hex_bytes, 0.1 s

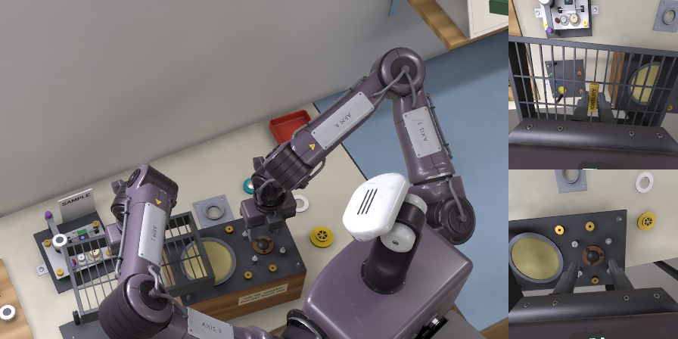R 128 1599 959, 1 100 0, 94 -1 34, 52. L -141 1557 863, 0 100 0, 94 0 34, 14. Base. Camera 1802, 5 82 58, 100 -7 0

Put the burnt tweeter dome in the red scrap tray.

8027FB82480080080085D800800800800800800FFF800800800
